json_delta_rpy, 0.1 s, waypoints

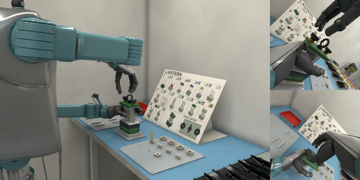R 506 116 198, 0 0 -100, 100 0 0, 41, tips 15 19 124, 24 75 125, 7 75 125. L 502 45 107, 9 -100 0, -100 -9 0, 65, tips 15 -7 125, 24 -87 126, 6 -87 125. Base. Camera -88 -911 455, 52 83 -21, 85 -53 1

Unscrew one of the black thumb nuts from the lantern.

{"right": {"position": {"x": 0.0, "y": 0.0, "z": -4.0}, "rotation": {"roll": 0.0, "pitch": -0.1, "yaw": 0.0}, "grip": 0.43, "thumb": {"thumb_x": 0.1, "thumb_y": -0.1, "thumb_z": 0.0}, "index": {"index_x": 0.0, "index_y": -0.8, "index_z": 0.2}, "middle": {"middle_x": 0.0, "middle_y": 0.2, "middle_z": 0.1}}, "left": {"position": {"x": -0.1, "y": 0.7, "z": -1.0}, "rotation": {"roll": 0.0, "pitch": 0.0, "yaw": -0.1}, "grip": 0.60, "thumb": {"thumb_x": 0.0, "thumb_y": -4.1, "thumb_z": 0.0}, "index": {"index_x": 0.0, "index_y": 4.1, "index_z": 0.0}, "middle": {"middle_x": 0.0, "middle_y": 5.0, "middle_z": 0.0}}, "base": {"forward": -0.1, "left": 0.2, "turn_left": 0.0}}
